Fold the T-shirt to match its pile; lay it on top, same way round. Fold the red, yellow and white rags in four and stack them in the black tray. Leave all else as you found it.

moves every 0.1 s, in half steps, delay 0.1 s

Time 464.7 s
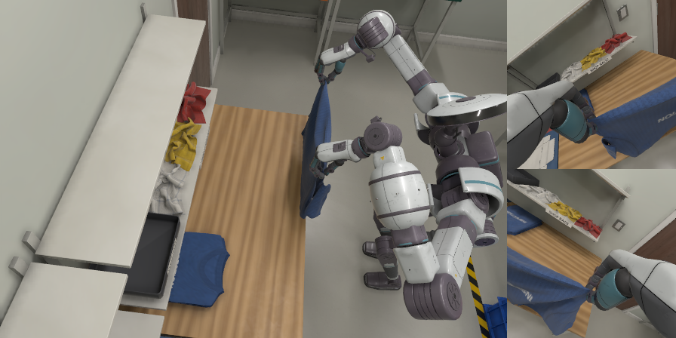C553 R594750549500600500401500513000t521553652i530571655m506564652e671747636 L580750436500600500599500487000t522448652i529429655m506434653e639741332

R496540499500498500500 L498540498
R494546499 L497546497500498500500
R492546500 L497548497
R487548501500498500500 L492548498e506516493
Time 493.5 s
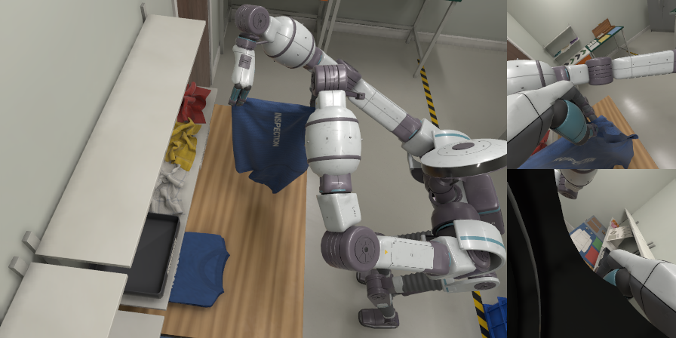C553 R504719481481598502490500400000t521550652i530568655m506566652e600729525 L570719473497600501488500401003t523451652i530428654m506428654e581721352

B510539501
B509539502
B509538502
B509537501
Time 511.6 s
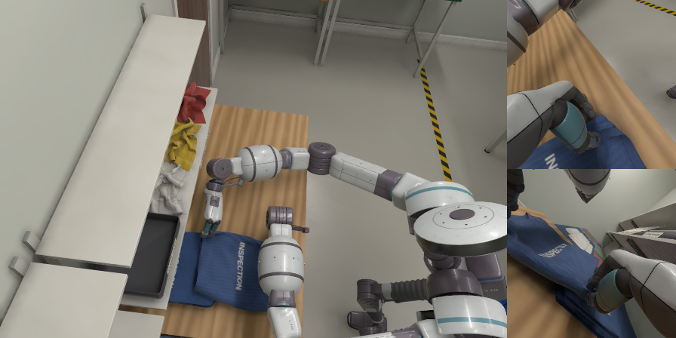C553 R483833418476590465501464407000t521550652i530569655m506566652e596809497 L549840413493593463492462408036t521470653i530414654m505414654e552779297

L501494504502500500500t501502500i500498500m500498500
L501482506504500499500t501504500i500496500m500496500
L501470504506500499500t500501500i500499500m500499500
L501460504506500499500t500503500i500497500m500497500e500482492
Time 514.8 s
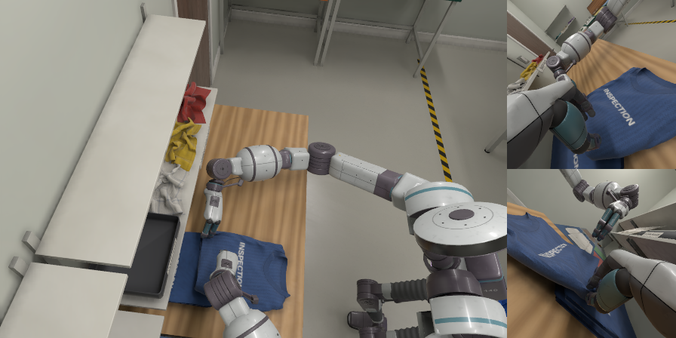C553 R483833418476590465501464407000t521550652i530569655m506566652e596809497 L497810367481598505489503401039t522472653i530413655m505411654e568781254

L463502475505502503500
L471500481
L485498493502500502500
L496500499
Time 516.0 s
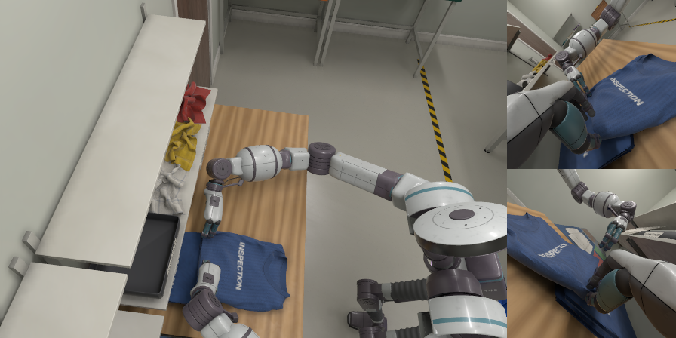C553 R483833418476590465501464407000t521550652i530569655m506566652e596809497 L483816361479597514487512402039t521472653i530412655m506412654e568788256

L477540501
L485538501502500500500t500501500
L491536502
L494536501e502510500
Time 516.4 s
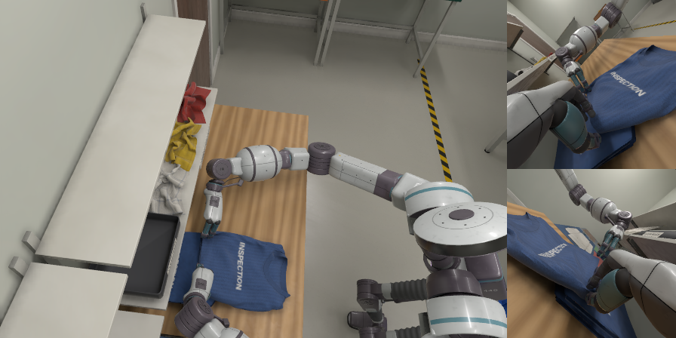C553 R483833418476590465501464407000t521550652i530569655m506566652e596809497 L479824362479596518487515402037t522471653i530413655m506413654e568792258

L496534501
L496530501
L498526502
L500522502
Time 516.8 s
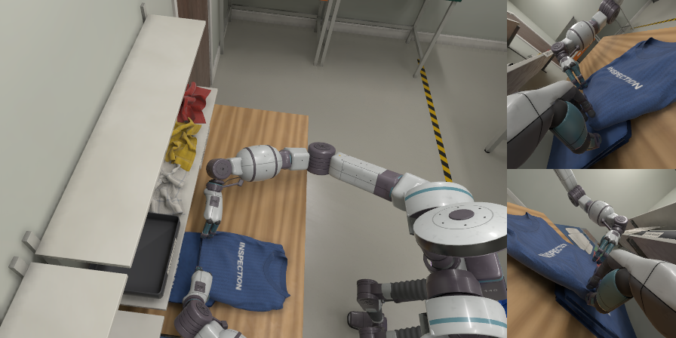C553 R483833418476590465501464407000t521550652i530568655m506566652e596809497 L478832362479596518487515402038t521471653i530413655m506413654e568795258

L500516502
L500512500
hold
Li500499500
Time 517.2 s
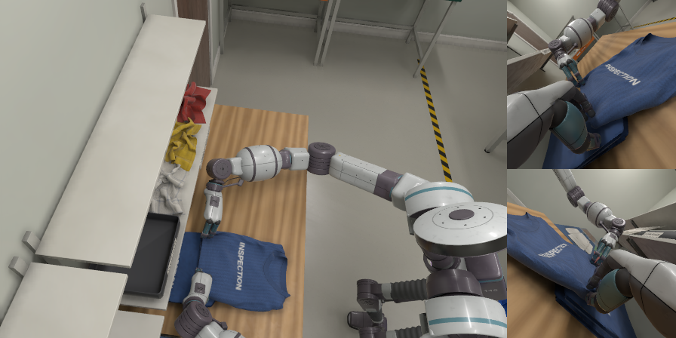C553 R483833418476590465501464407000t521550652i530569655m506566652e596809497 L478835362479596518487515402038t521471653i530413655m506413654e568797259

hold
hold
L500508500
L500512500
hold
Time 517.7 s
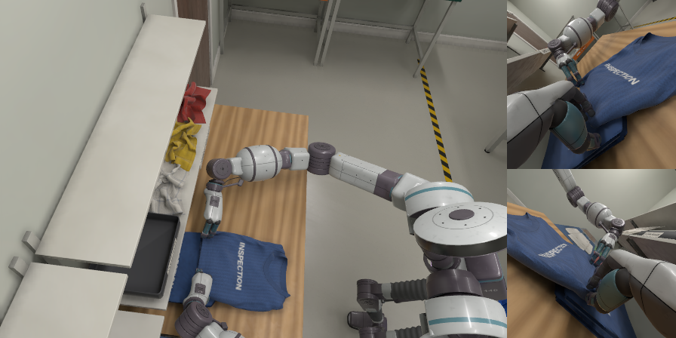C553 R483833418476590465501464407000t521550652i530568655m506566652e596809497 L478835362479596518487515402038t521471653i530412655m506413654e568797259

L498508502i500501500
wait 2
Lt500501500
Lt500499500i500502500m500501500
L500508498504494499500t500498500
L502508498509486498500t500494499i500504499m500502499
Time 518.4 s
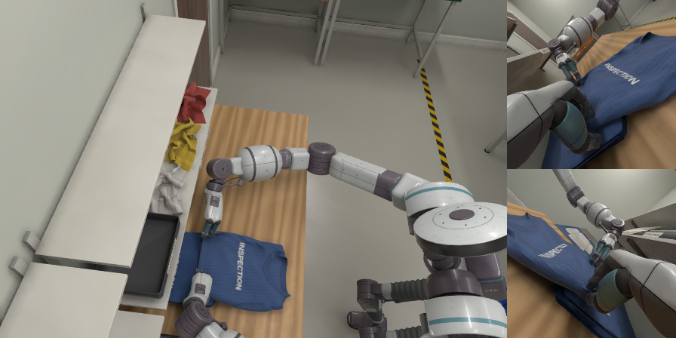C553 R483833418476590465501464407000t521550652i530568655m506566652e596809497 L478836362479596518487515402038t521471653i530413655m506413654e568797259

L505510497511484498500t501488498i500507498m500503499
L505510497511484498500m500503499e518508473
L504510499511482496500t502488498i500508499m500504500
L505508497511484498500i500507499m500504500
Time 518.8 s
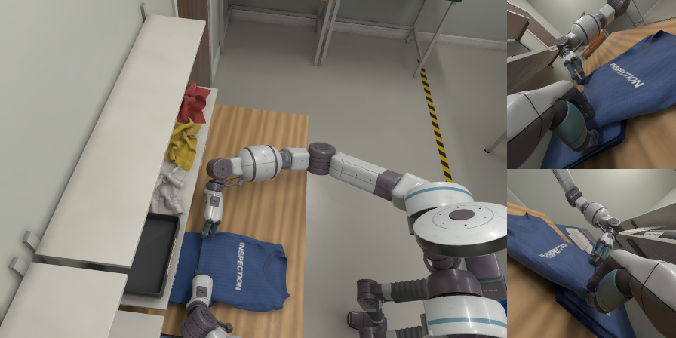C553 R483833418476590465501464407000t521550652i530569655m506566652e596809497 L479836362478595521498521402024t520461651i530417653m506416653e572799254

L503508497506490499500t501499500i500504500m500502500
Lt501506502i500501501m500500501
Lm500500501
Lt500507502
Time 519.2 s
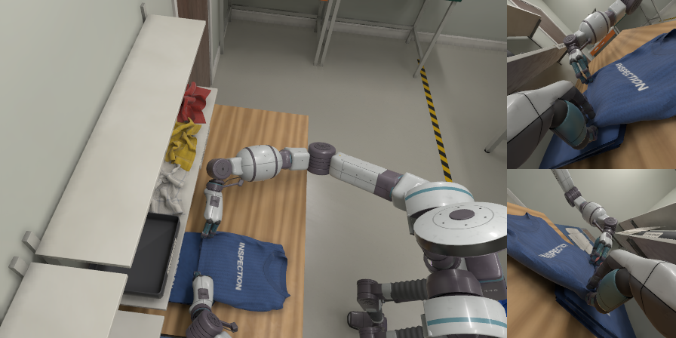C553 R483833418476590465501464407000t521550652i530569655m506566652e596809497 L479836362477594524506526404017t521457651i530419654m506419654e574800251

Lt500507502i500499500
Lt500507502i501500500
Lt500507502i501500500
Lt500505502i500501500m500502500
L498510498t500504502m500501500
Lt501498500i499505499m500502499
Lt501493498i500509498m500504499
L498510498t501491498i500510498m500505499
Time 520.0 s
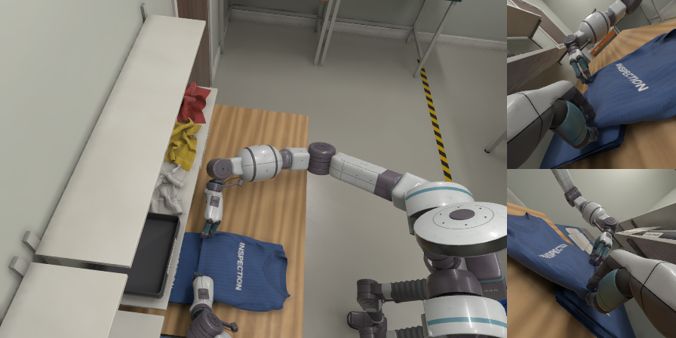C553 R483833418476590465501464407000t521550652i530569655m506566652e596809497 L479836362477594524506526404016t521457652i530420654m506421654e574800251

Lt502490497i500510497
Lt501493498m500503499
Li500509497m500503499
Lt501496499
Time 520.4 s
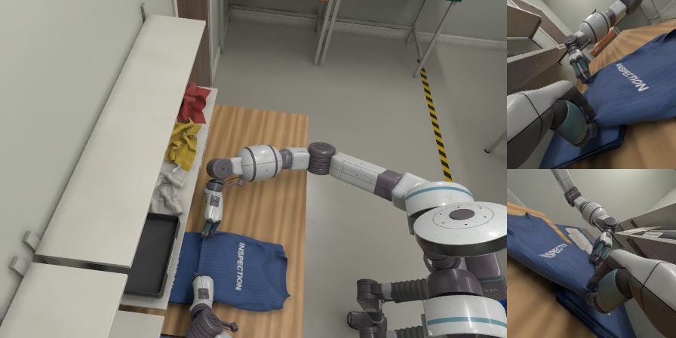C553 R483833419476590465501464407000t521550652i530569655m506566652e596809497 L479836362477594525506527404005t522449650i530423654m506426653e574801251

Lt501493498i500511497m501503499
L499510496t502489496i500514496m501504499
Lt502489496i500515496
Lt502490496i499516495m500503499
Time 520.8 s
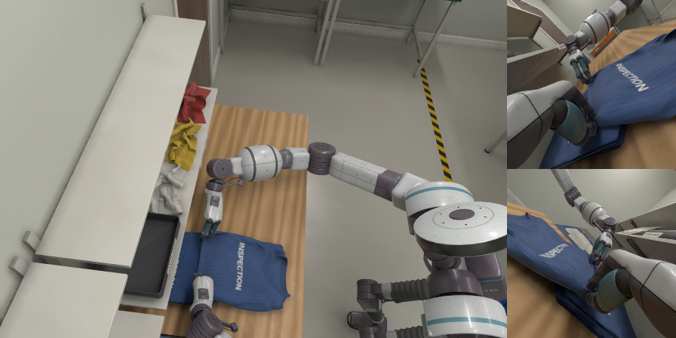C553 R483833418476590465501464407000t521550652i530569655m506566652e596809497 L479836362477594525506527404000t522446649i530424654m506429652e574801251

Lt502490496i499516495m500503499
L499512494t502489496m500504499
Li500516495
hold
Lt502489496i500518494m500503499
Lm500503499
Lt502488496
Lm500503499
hold
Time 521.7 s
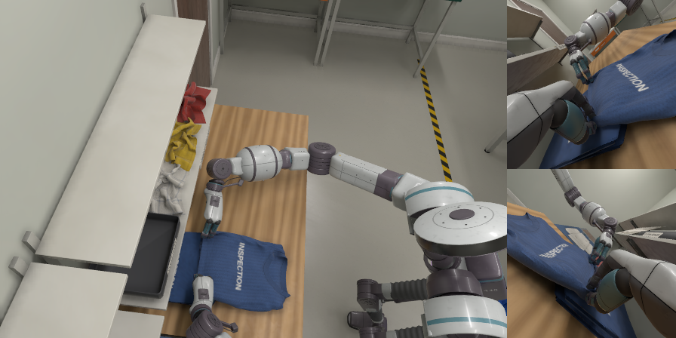C553 R483833418476590465501464407000t521550652i530569655m506566652e596809497 L479836362477594525506527404000t522444650i530424655m506432652e574801251

Lt502488495i499519494m500503499
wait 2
R498502500498500500500 L497510495500502500500t502487495i500520493m500503499
R498502502496500499500 L495508495502502500500
R496502501494500501500 L495502495504502499500
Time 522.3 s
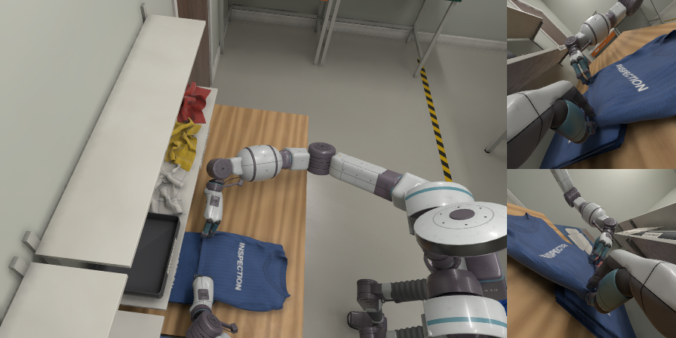C553 R483833419476590463501462407000t521550652i530569655m506566652e596809497 L479836362477594527505529404000t521444650i531424655m506434651e574801251

R494502501494500501500 L494498492508504500500
R493502503492500500500 L491494494510504502500
R491500502489500502500 L489492495510504502500
R491502504489502502500 L487490495512504501500t503490496i498517494m500501500
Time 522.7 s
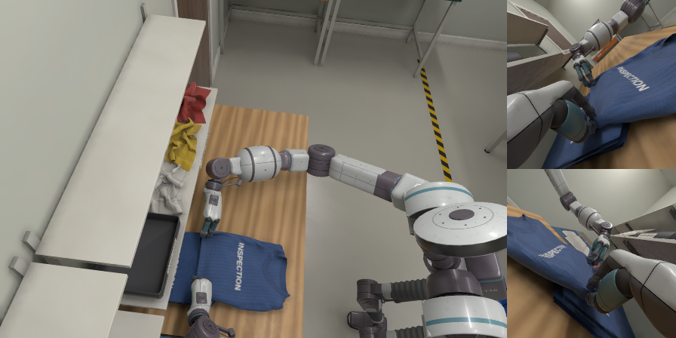C553 R481833418475587458501457410000t521550652i530569655m506566652e596812496 L478834361477591534502535406000t521444650i531426655m506435651e575804251

R489502504491502502500 L486494497512504501500t502492497i498515495m500500501
R489502502491502502500 L484498496510504500500t502495499i498513496m500499501
R487502501492502500500 L484500496510504500500t502500500i499510497m500498501
R485502501492502500500e495504493 L482498496510502502500t502499500i499510497m500498501
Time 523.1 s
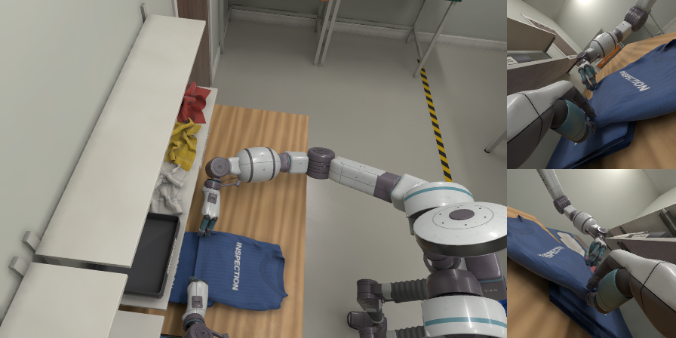C553 R479833419474584452500451413000t521550652i530569655m506566652e596814494 L475833360478588542499543410000t521445650i530426655m506435652e575808253

R484500500491502502500e494502492 L482500496510502502500i499510497
R484502500491502502500 L480500496508504500500
R482502500491502502500 L480500498508504500500t502496499
R482504500494502501500 L478500497508502502500
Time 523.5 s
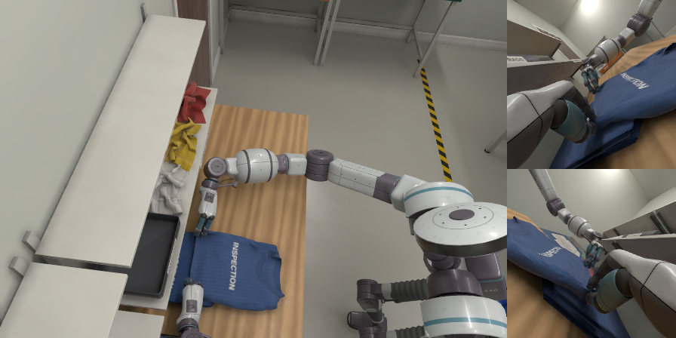C553 R475833419472580447499445417000t521550652i530569655m506566652e594815491 L471833360478585549497549413000t521447651i530427655m506434652e574811257

R484502498496504501500 L482502496e493500511
R488500499 L486500497504500501500i500510497e492496508
R492498500498502502500 L490498498
L494502499
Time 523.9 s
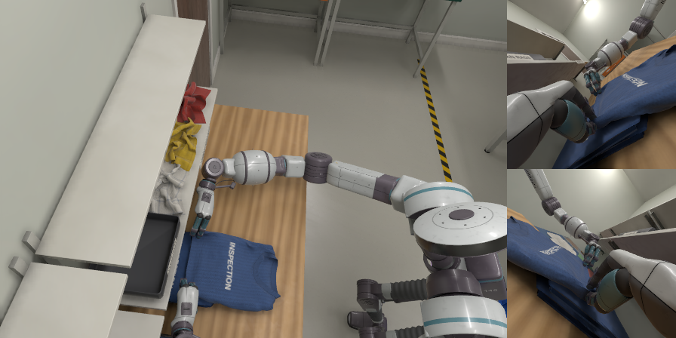C553 R473833418471579446498443418000t521550652i530569655m506566652e593816490 L468833359478583551496552415000t521447651i530427655m506434652e573811259

L496500499500500500500m500499501
hold
hold
hold
hold
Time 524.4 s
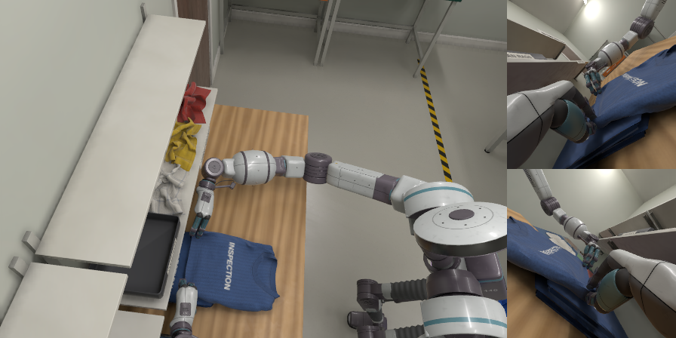C553 R472833418471579446498442418000t521550652i530568655m506566652e593816490 L467833359478583551496552415000t521447651i530428655m506434653e572811259

R498502500
B506500500
B518501500
B534501500
Lt502495498 B547501500
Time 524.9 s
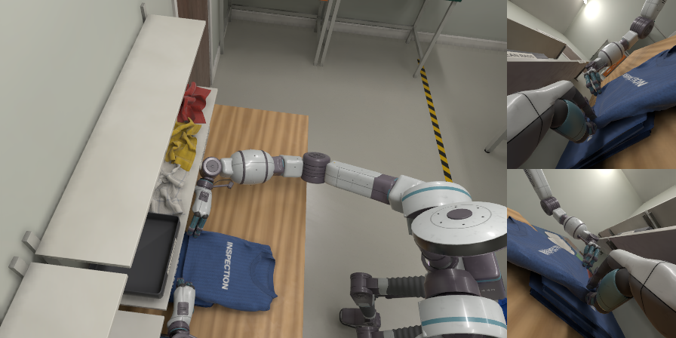C553 R468832419470578446498442418000t521550652i530569655m506566652e590816490 L463831359477583551496552415000t521447651i530428655m506434653e569811259

Lt502492498i499512496m500501500 B554501500
Lt502491497 B555502500
Lt502495499i499510497m500499501 B550502500
B540501500
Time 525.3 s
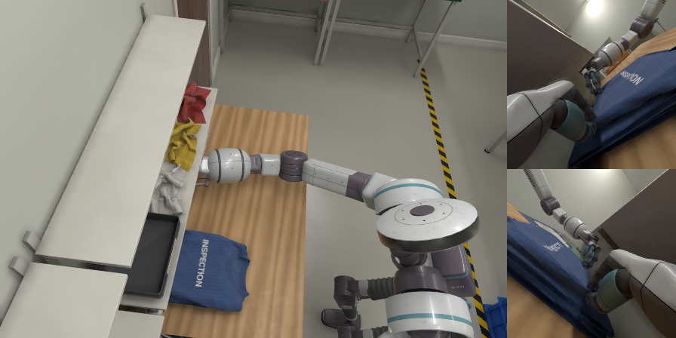C553 R442834420471579445498442418000t521550652i530569655m506566652e563816491 L436833361478583551496552415000t521446651i530428655m506435653e542811262

Lm500499500 B525500500
Lt502494498
Li500511496
R508490500
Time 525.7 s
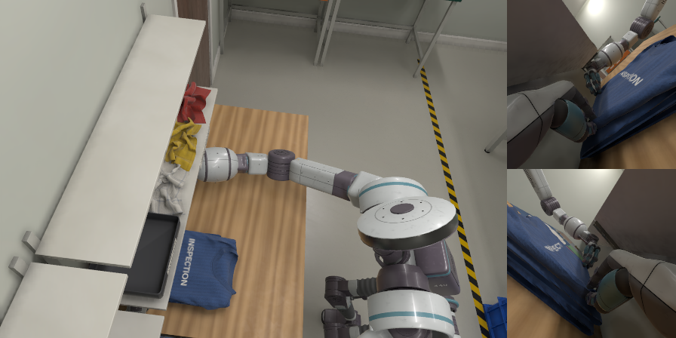C553 R435833421471579445498442418000t521550652i530569655m506566652e556816492 L430833362478583551496552415000t521447651i530428656m506435652e536811262

L502498498
hold
hold
hold
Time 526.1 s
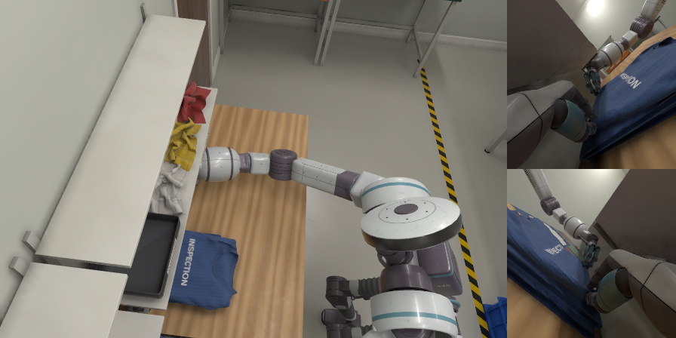C553 R436833421471579446498442418000t521550652i530569655m506566652e557816492 L431833362478583551496552415000t521447651i531428655m506435652e536811262

hold
hold
hold
hold
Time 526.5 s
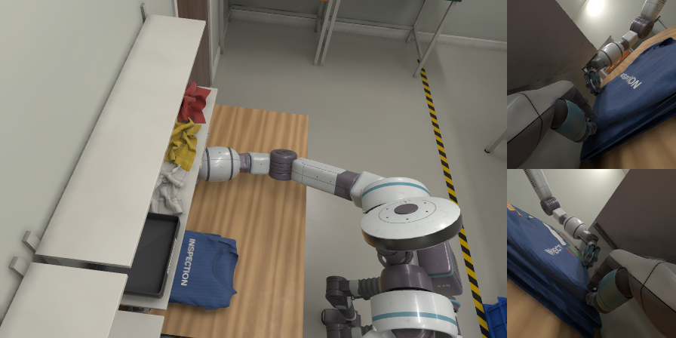C553 R436833421471579446498442418000t521550652i530569655m506566652e556816492 L431833362478583551496552415000t521447651i531428655m506435652e536811262

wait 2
R498500502 L498500502
R494500501 L494500501
R489502502 L489502502
R487502501 L485502501
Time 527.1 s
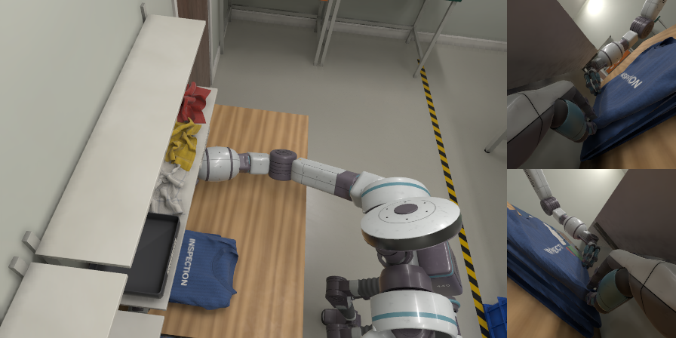C553 R435833421471579445498442418000t521550652i530569655m506566652e556816492 L430833362478583551496552415000t521447651i531428655m506435652e536811263

R485502503 L483502502
R483502504 L481500504
R482502506 L479502503
R483502504 L479502503
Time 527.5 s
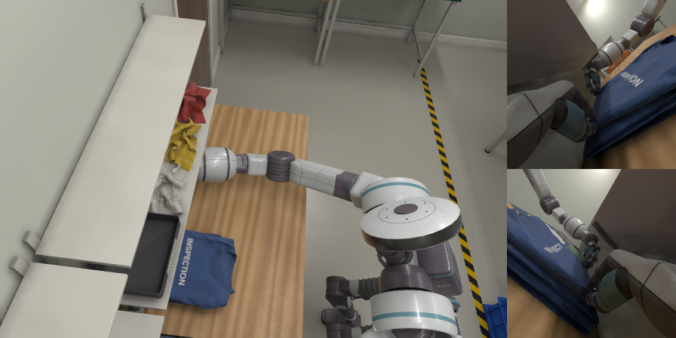C553 R432833422471579445498442418000t521550652i530569655m506566652e553815489 L427833363478583552496552415000t521447651i531428655m506435652e534810266

R483502504 L481502504
R481502504 L481502502
R481504504 L481502502
R483504502 L481502504
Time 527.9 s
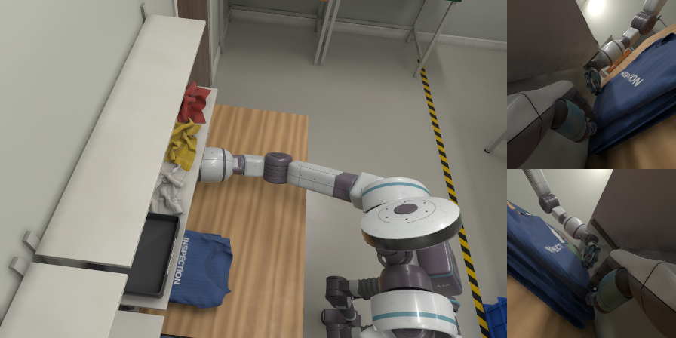C553 R428834423471578445498442418000t521550652i530569655m506566652e549813484 L422834363478583552496552415000t521447651i531428655m506435652e530809272

R485502505 L481502502
R485500505 L483502502
R487502501 L487502501
R492504500 L492500500
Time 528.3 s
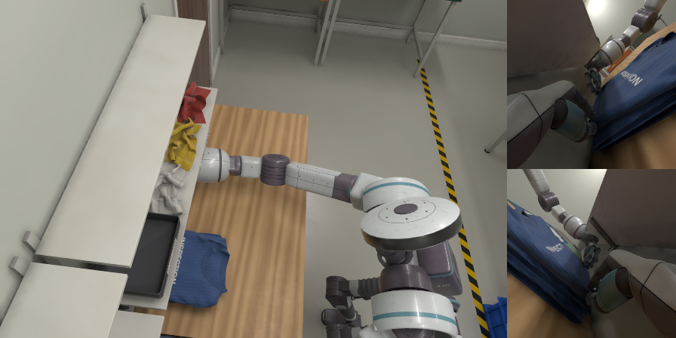C553 R425834424471578445498442418000t521550652i530569655m506566652e547811481 L419834364478583552496552415000t521447651i531428655m506435652e529809275

L496500499
R500500502
R500500502
hold
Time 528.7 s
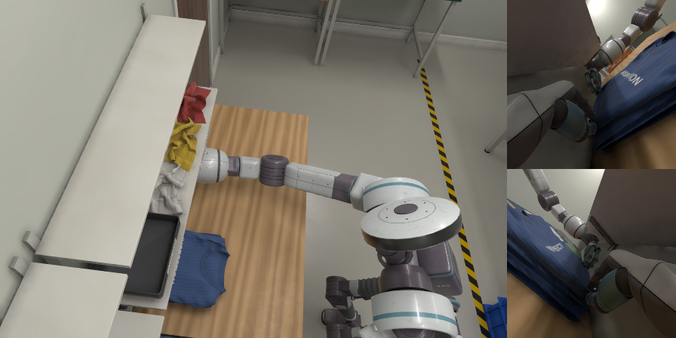C553 R424834424471579445498442418000t521550652i530569655m506566652e546811480 L418834364478583552496552415000t521447651i531428655m506435652e528808276

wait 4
Rt503518494i499485494m500497499 Lt501495499i499509497
Rt502509497i499492496m501500500 Lt501501500i499506498m500498501
Rt501499501i500499499m500503502 Lt501506501i499502499m500495502
Rt500495501i500502499m500504501 Lt501508501i499501499m500494502
Rt501494502m500504502 Lt501507501
